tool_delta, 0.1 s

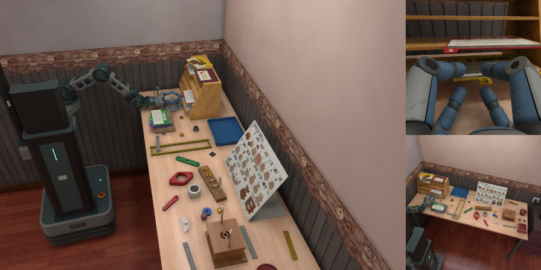R -140 1125 1826, 100 0 7, 5 70 -71, 38, tips 0 -29 157, 29 0 157, 0 28 157, -28 0 157. Base. Camera 1184, 1 61 79, 100 -1 0

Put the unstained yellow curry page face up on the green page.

R499499516501500500501t500501500i500500500m500501500r500500500 B500500500
